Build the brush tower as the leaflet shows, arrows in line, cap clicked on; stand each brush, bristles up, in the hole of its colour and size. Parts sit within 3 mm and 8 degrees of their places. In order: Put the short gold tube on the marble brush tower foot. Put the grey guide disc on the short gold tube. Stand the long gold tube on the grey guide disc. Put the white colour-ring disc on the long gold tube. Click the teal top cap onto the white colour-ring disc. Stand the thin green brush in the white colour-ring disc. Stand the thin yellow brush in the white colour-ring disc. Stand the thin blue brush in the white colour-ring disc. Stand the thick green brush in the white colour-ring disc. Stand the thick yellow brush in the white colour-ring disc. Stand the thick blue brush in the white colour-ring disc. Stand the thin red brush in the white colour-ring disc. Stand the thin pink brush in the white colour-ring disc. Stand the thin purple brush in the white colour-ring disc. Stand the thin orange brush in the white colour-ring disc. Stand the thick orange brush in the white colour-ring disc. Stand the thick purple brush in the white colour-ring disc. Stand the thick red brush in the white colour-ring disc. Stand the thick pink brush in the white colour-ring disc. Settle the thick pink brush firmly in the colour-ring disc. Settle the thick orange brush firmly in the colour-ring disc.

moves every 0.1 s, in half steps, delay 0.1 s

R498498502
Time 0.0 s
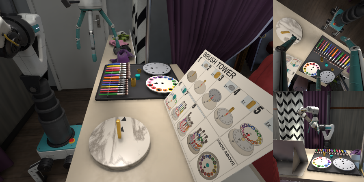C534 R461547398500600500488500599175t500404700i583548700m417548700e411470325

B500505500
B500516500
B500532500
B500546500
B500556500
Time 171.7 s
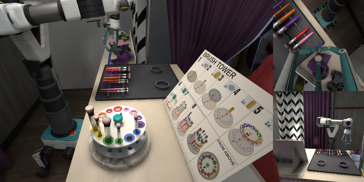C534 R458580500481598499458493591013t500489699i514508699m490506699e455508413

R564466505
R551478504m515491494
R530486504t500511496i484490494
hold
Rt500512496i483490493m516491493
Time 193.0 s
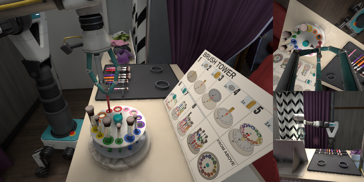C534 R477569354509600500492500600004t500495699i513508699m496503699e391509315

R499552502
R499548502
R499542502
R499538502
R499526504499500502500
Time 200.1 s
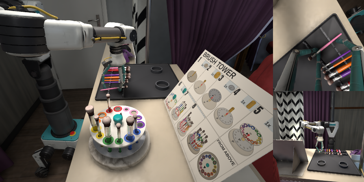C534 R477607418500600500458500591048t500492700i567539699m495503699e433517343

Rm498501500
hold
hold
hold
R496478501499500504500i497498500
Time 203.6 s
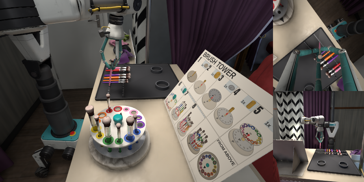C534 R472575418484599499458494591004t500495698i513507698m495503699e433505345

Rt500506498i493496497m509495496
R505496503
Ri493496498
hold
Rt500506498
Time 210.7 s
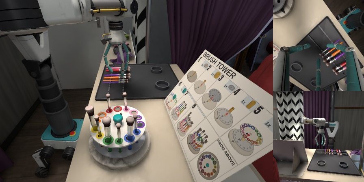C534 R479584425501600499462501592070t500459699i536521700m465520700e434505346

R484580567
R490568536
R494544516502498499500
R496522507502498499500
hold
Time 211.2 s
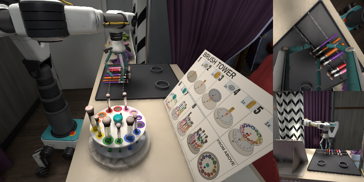C534 R476597436500600500458500591070t500459699i536521700m465520700e442512355

hold
hold
hold
Rt500512501i520512500m513493501
hold
Rt500513501i520512499m513492500
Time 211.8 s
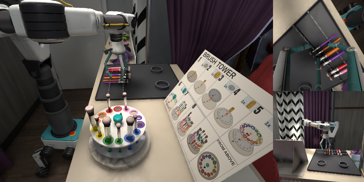C534 R476598436500600500458500591068t500466700i547528700m471517700e442513355

Rt500514500i514508499m512493499
Rt500514499i511506500
Rt500510499i507504500
hold
hold
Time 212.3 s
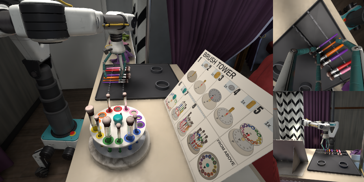C534 R476598436500600500458500591059t500486700i567539700m486508700e442513355

hold
R499512502
R499526502
R497536503
R499538502
R499534502
R499530502
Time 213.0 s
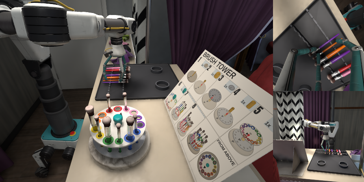C534 R476602436500600500458500591059t500486700i568539699m486508700e442515355

R499520502
hold
Rm497506502
Rm495508503
Rm493510503
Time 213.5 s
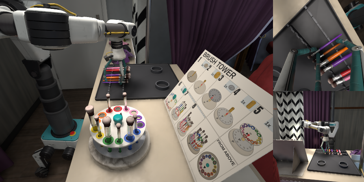C534 R476606436500600500458500591057t500486700i568539699m489505699e442517356

Rm492513504
R497500505t500505500m500506503
Rm505504503
Rm509501502
Rt500503499m511500500
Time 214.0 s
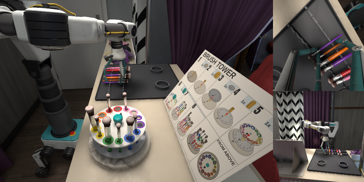C534 R476606436500600500458500591054t500490700i568539699m490506701e442517355

Rt500505499m509499498
Rt500501500m502498497
Rt500499500m494498497
Rm493499499
Rm494500501
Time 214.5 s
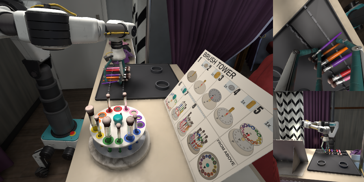C534 R476607436500600500458500591047t500492699i568539699m499504698e442517356

hold
hold
hold
hold
R496478501499500504500i495497500
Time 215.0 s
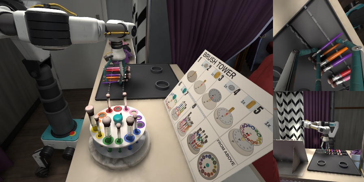C534 R476607436500600500458500591050t500492699i568539699m493504699e442517356

R494460502499500511500i490494500
R484440501498500513500i490494500e501476504
R473434501498500515500i490494500e498470499
R461432501499500513500i490494500
R450432500499500513500i490494500
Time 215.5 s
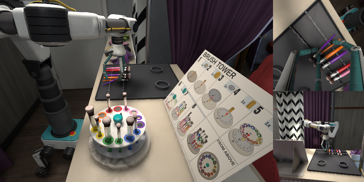C534 R474600436495600500458498591041t500492699i556533699m493504699e442514356

R441438498499500513500i490494500
R437446497499500511500i490494500
R439458499499500511500i490494500
R448470500498500509500i490494500
R463482500i490494500
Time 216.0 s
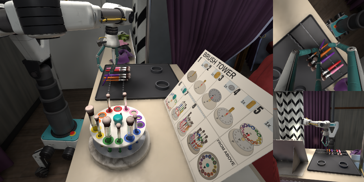C534 R463589435487599499458495591029t500492699i539523699m493504699e440509354

Ri490494500
Ri490494500
R496496501501500502500i490494500
Ri490494500
Ri490494500
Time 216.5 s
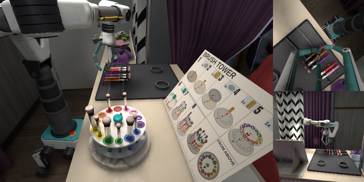C534 R459587435485599499458495591016t500492699i523513699m493504699e440509353

Ri490494500
Rt500502499i498499499m503498499
Rt500508497i492496496m511494496
Rt500515495i486492493m519489492
Rt500515494i482490492m519490491
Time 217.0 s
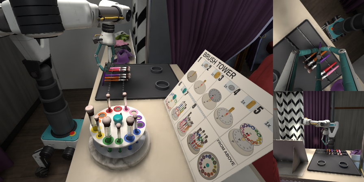C534 R459587435484599499458494591005t500494698i513507699m495503698e440509353

R499496502m517490492
R503482503t500512496i484491494m515491493
R511466503i485491494m514491493
R526446505t500511496i486491495m515490493
R543436504t500510496i487492495m514491493
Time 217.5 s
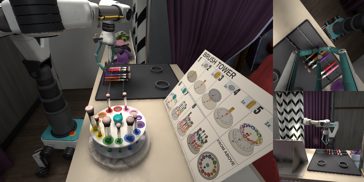C534 R460585435484599499458494591003t500496698i512507698m497503698e440508353

R558440506t500509496i489493496m512492494
R568452506t500508497i490494496m511493495
R564466507m510493495
R551478504m511493495
R530486504499500498500
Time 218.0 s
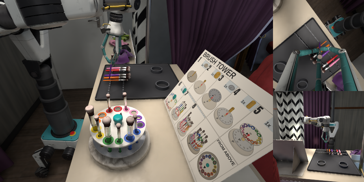C534 R470575436484599499458494591003t500495698i513507698m496503698e442504357

hold
hold
hold
hold
hold
R505488482499500498500t500507498i492495497m509494496
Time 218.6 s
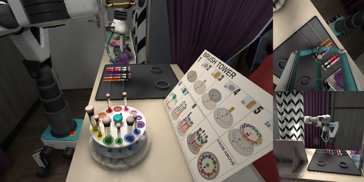C534 R474573436484599499458494591003t500495698i513507698m496503699e443504359

R513474459501500496500t500506498i493496497m508494496
R524454423500500494500t500505498i494497498m507495497
R531438396502500493500e450474435
R537426373502500491500i495497498m506496497
R541420359502500491500t500504499
